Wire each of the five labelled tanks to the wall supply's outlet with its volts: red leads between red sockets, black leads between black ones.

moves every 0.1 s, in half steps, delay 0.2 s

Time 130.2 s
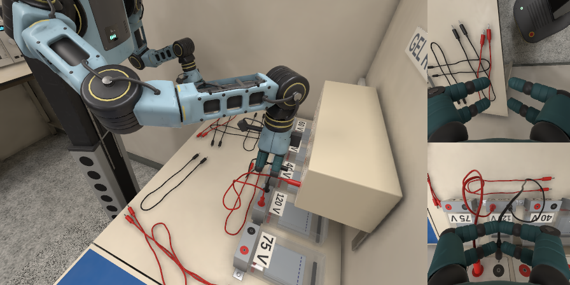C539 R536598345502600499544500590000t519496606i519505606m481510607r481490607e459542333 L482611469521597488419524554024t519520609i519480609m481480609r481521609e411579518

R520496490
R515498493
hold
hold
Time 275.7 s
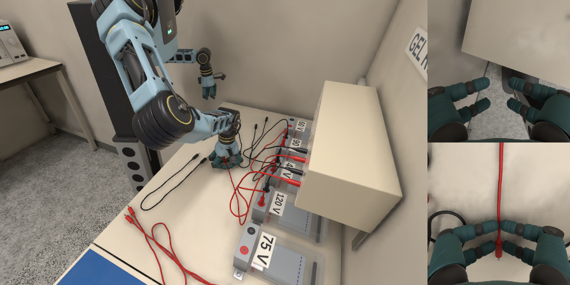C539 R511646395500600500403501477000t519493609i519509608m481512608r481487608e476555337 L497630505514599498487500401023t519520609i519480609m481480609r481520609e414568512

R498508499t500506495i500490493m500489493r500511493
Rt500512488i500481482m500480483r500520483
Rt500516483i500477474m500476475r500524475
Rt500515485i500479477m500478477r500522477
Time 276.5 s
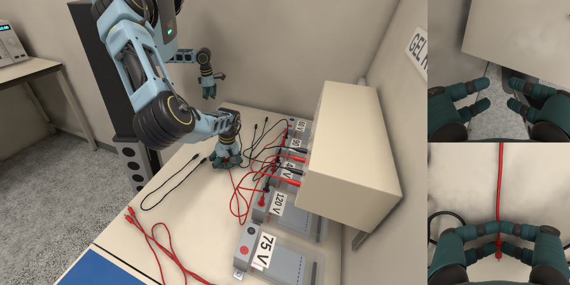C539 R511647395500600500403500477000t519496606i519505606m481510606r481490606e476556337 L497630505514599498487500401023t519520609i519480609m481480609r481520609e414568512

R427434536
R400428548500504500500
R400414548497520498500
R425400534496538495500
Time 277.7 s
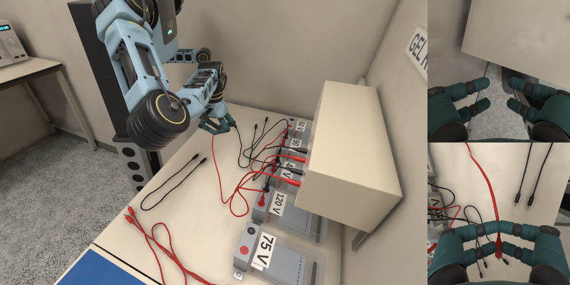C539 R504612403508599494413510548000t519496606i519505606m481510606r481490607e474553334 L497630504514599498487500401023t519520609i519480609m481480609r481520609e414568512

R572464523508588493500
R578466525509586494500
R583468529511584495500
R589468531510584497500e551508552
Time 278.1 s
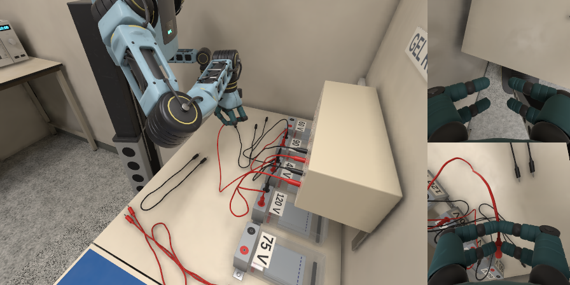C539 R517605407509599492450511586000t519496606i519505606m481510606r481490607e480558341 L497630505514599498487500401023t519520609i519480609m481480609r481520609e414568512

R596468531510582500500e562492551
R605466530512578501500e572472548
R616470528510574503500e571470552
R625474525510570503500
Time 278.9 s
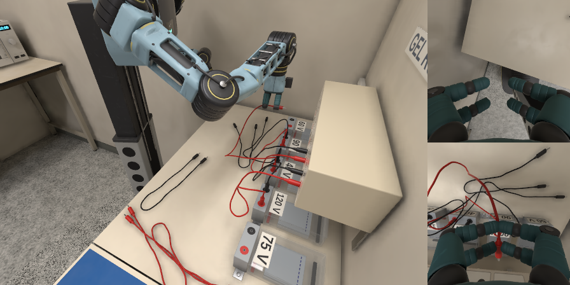C539 R554596416500600498536501593000t519496606i519505606m481510606r481490607e501555361 L497630505514599498487500401023t519520609i519480609m481480609r481520609e414568512

R556510481
hold
hold
hold
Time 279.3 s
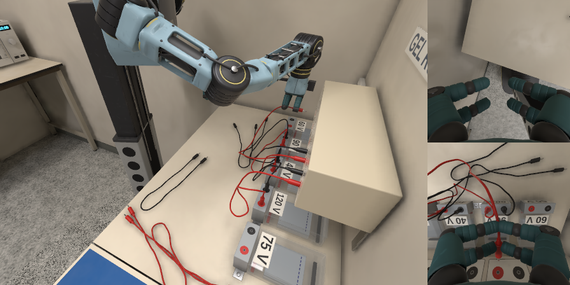C539 R569598414499600500545501589000t519496606i519505606m481510606r481490607e507550370 L497630505514599498487500401023t519520609i519480609m481480609r481520609e413568512

hold
hold
hold
R498498499
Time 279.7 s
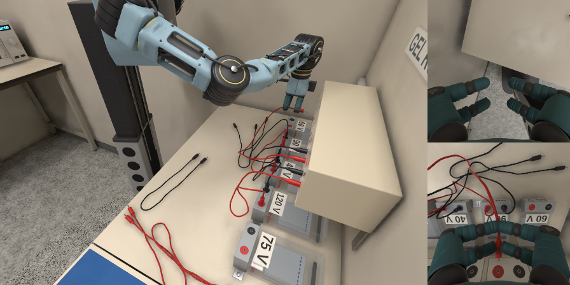C539 R570598414500600500544500590000t519496606i519505606m481510606r481490607e507550370 L497630505514599498487500401023t519520609i519480609m481480609r481520609e413568512

hold
hold
hold
R509496492499500494500
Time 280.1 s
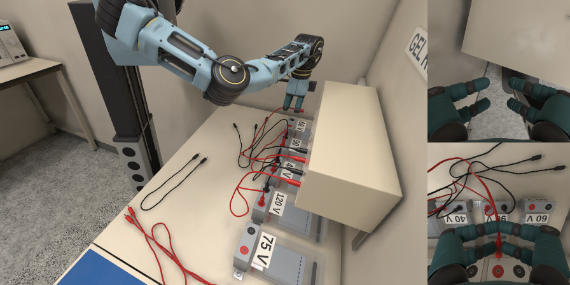C539 R570598414501600500544500590000t519496606i519505606m481510606r481490607e507550370 L497630505514599498487500401023t519520609i519480609m481480609r481520609e413568512

R518494486497498490500
R524494481
R525496483496498495500
R519498487
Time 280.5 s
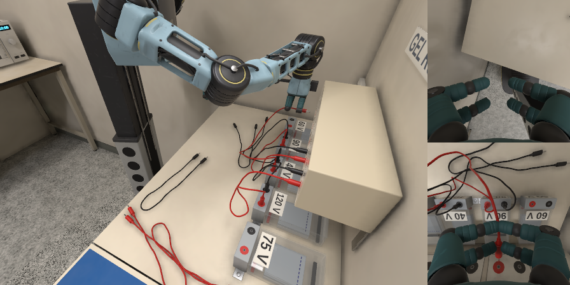C539 R572598413504600499544500590000t519496606i519505606m481510606r481490607e507550369 L497630505514599498487500401023t519520609i519480609m481480609r481520609e413568512

R515500493
R508500496
hold
R500498497
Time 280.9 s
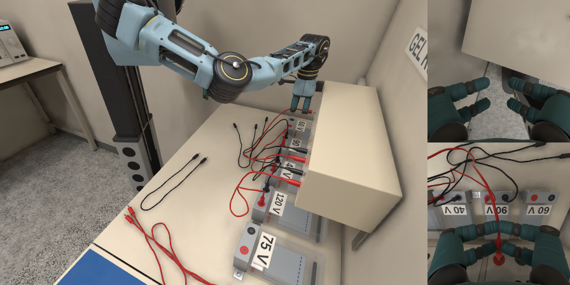C539 R575598411505600498543500590000t519496606i519505606m481510606r481490607e509548370 L497630505514599498487500401023t519520609i519480609m481480609r481520609e413568512

hold
hold
R506500495
R514500491
R521500488
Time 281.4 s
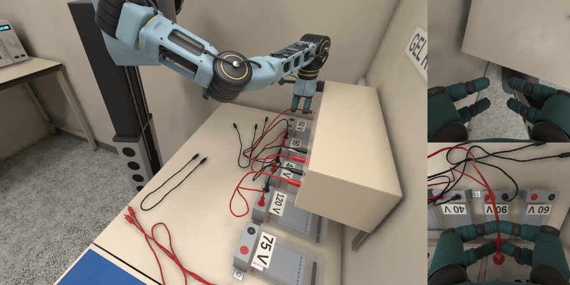C539 R576597411505600498543500590000t519496606i519505606m481510606r481490607e509548371 L497630505514599498487500401023t519520609i519480609m481480609r481520609e413568512

R522500487
R518500489
hold
Rr500522478
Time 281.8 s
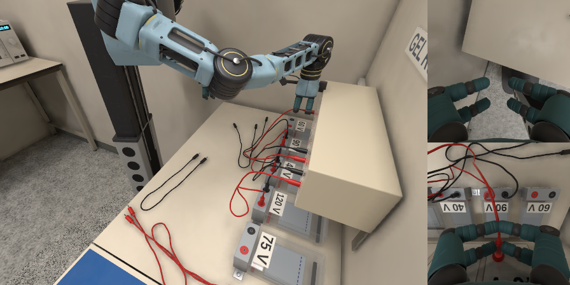C539 R578597410505600497543500590000t519496606i519505606m481510606r481490607e510547372 L496630505514599498487500401023t519520609i519480609m481480609r481520609e414568512

hold
hold
R504500495t500511490i500483482m500481482r500520481
R500498497t500501497i500494493m500491492r500510492
Rt500489502i500509501m500504500r500496500
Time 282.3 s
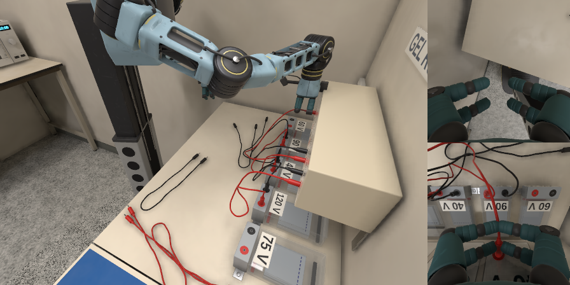C539 R578597409505600497543500590000t519496606i519505606m481510607r481490607e510546372 L496630505514599498487499401023t519520609i519480609m481480609r481520609e414568512

R500498497t500485503i500515503m500510502r500490502
Rt500484503i500516503m500511502r500489502
Rt500491502m500510503
Rt500497501i500505501m500504501r500496501
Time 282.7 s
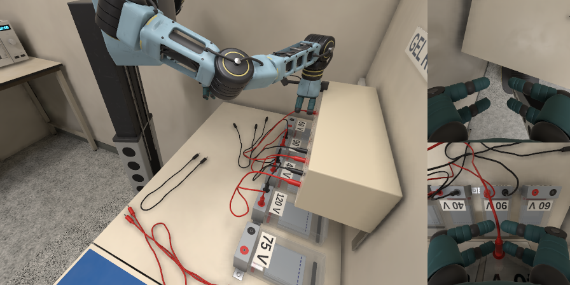C539 R579597409505600497543500590012t519485608i519513607m481515608r481485608e510547372 L497630505514599498487500401023t519520609i519480609m481480609r481520609e414568512

Rt500501500i500501500r500499500
Ri500499500m500499500r500501500
hold
R494500501m500499500
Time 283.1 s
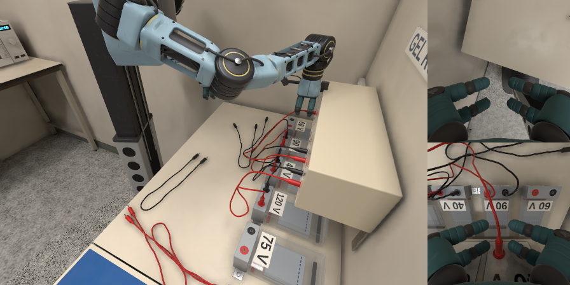C539 R578597409505600498543500590025t519479609i519521609m481521609r481479609e510547372 L497630505514599498487500401023t519520609i519480609m481480609r481520609e413568512

R494498501
hold
R497498500
hold
hold
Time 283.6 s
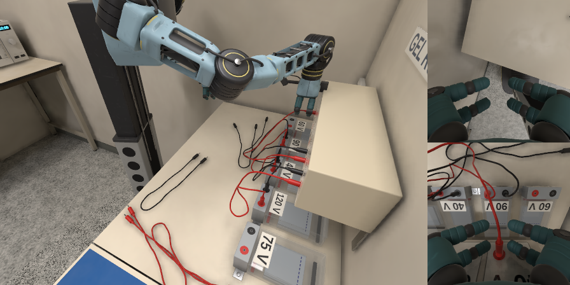C539 R578597409505600498543500590024t519480609i519520609m481520609r481480609e510547371 L497630505514599498487500401023t519520609i519480609m481480609r481520609e413568512

R493478502
R481458509
R451444523504500501500
R418448534510502503500
R386472523521502505500
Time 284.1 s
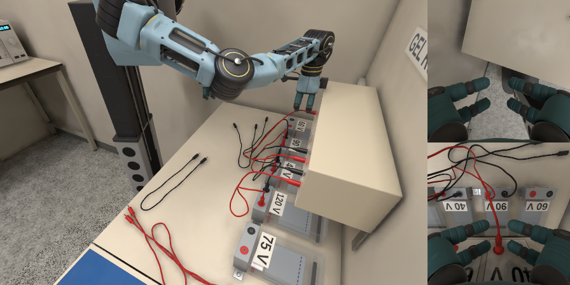C539 R577593410505600498543500590024t519480609i519520609m481520609r481480609e510546371 L497630505514599498487500401023t519520609i519480609m481480609r481520609e413568512

R368500497530504507500
R364528462535508506500
R370542434538514506500e370544380
R378550416536524504500
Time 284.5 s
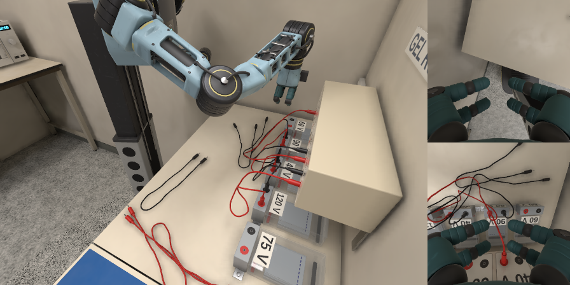C539 R561589414504600507544492589024t519480609i519520609m481520609r481480609e502552361 L497630505513599498487499401023t519520609i519480609m481480609r481520609e413568512

R384554408531532505500
R391556405522540504500
R395558403512544501500
R401558402500546500500
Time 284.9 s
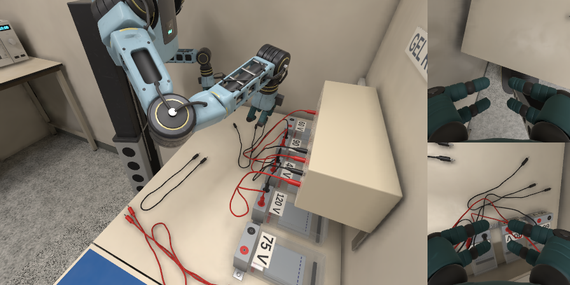C539 R538598400505595530557473577024t519480609i519520609m481520609r481480609e478558341 L497630504514599498487500401023t519520609i519480609m481480609r481520609e414568512

R403558402490546500500
R407558400480542500500
R409558401473536503500
R412558401468530504500
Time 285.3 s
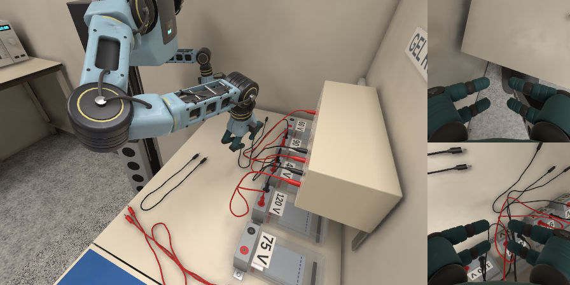C539 R521608382514595527576472559024t519480609i519520609m481520609r481480609e455546325 L497630504514599498487500401023t519520609i519480609m481480609r481520609e414568512

R415556403468524504500
R425550413470516503500
R438540429478510503500
R460524456486506502500
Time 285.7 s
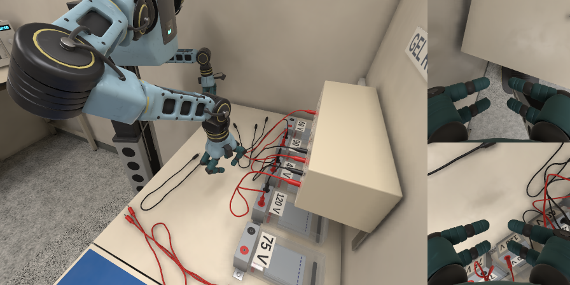C539 R507618365516598507586482548024t519480609i519520609m481520609r481480609e450524319 L497630504514599498487500401023t519520609i519480609m481480609r481520609e414568512

hold
R494502495
hold
hold
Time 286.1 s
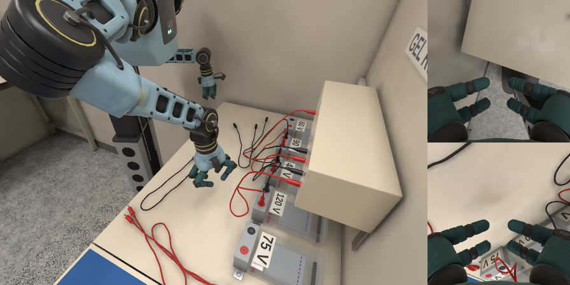C539 R501622357515599499588487546024t519480609i519520609m481520609r481480609e452516318 L497630504514599498487500401023t519520609i519480609m481480609r481520609e414568512

hold
hold
R502498501
R503500502
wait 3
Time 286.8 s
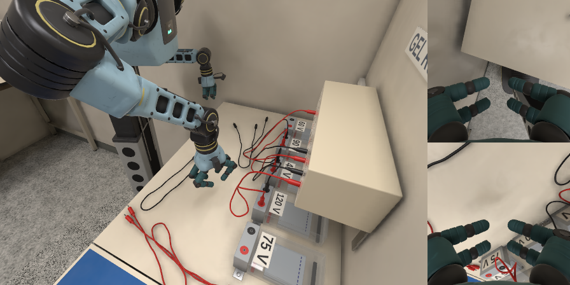C539 R501622357515599499588487546024t519480609i519520609m481520609r481480609e451517318 L497630504514599498487500401023t519520609i519480609m481480609r481520609e414568512

B500499499
B499495491
B498488476
B496480459
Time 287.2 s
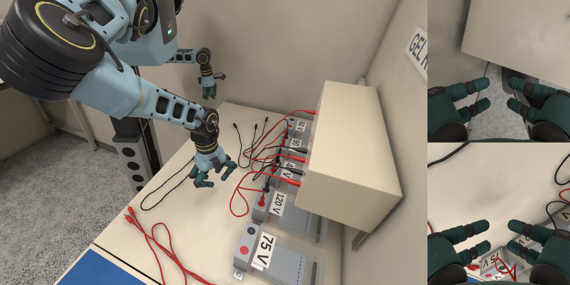C539 R501622357515599499588487546024t519480609i519520609m481520609r481480609e451517318 L497630504514599498487500401023t519520609i519480609m481480609r481520609e414568512

B494472445
B492466434
B491463429
B491464428
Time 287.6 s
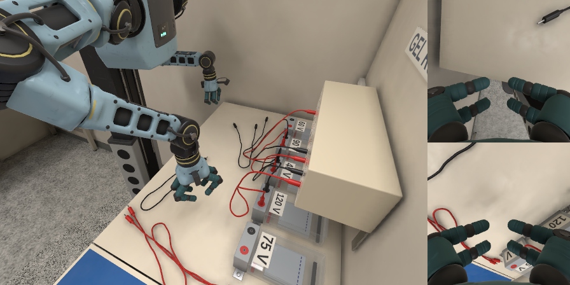C539 R487622341515599497593487535024t519480609i519520609m481520609r481480609e436517310 L501630488513599496475499403023t519520609i519480609m481480609r481520609e418568507

B492466433
B493471441
B495477455
B497486471
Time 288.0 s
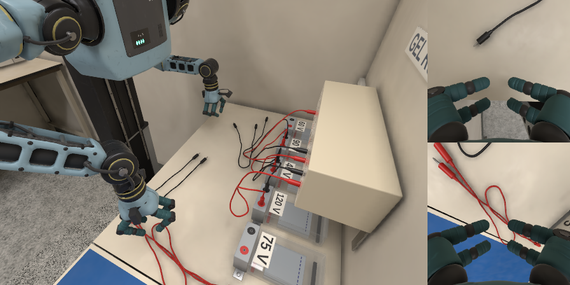C539 R459623318514599494598487516024t519480609i519520609m481520609r481480609e403517299 L502630459512599494456500410023t519520609i519480609m481480609r481520609e426568495

hold
hold
hold
hold
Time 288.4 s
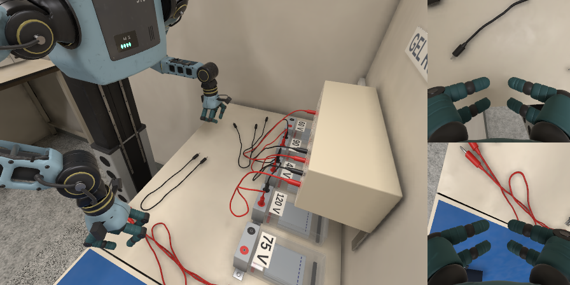C539 R448623312514599493599487509024t519480609i519520609m481520609r481480609e387518296 L501630449512599493450500414023t519520609i519480609m481480609r481520609e428568489

hold
hold
hold
hold
